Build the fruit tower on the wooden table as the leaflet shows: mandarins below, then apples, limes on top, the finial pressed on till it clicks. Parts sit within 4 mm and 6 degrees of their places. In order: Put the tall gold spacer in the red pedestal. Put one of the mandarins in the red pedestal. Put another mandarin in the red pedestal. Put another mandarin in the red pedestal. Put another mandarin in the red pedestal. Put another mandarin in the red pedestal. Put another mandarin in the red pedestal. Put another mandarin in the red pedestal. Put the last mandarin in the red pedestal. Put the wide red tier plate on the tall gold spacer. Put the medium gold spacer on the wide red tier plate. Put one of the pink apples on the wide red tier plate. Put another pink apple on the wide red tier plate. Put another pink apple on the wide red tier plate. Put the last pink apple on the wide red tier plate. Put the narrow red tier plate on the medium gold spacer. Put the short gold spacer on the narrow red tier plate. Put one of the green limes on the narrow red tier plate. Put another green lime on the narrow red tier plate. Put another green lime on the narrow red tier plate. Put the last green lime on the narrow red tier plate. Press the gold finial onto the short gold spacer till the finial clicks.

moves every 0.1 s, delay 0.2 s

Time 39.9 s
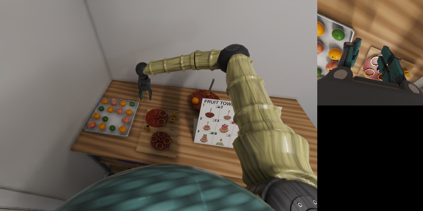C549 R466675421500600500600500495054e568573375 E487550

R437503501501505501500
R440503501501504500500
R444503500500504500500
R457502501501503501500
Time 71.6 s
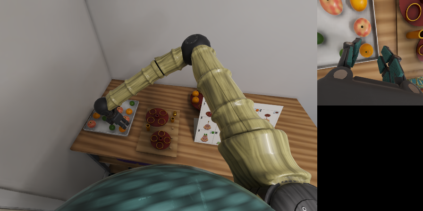C549 R437678363514597522585500447055e532563375 E487550

R500500500
hold
R500500500500499500500
R500500500
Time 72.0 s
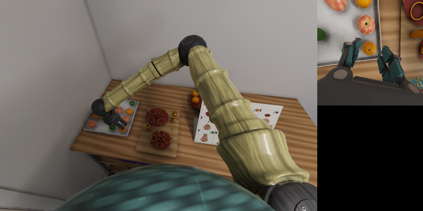C549 R436678363513597522585500448055e530564374 E487550

R500502500
R500506500
R500513500
R500520500
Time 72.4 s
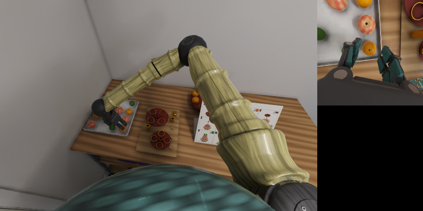C549 R436679363513597522586500448055e530564375 E487550

R500522500
R500520500
R500516500
R500509500
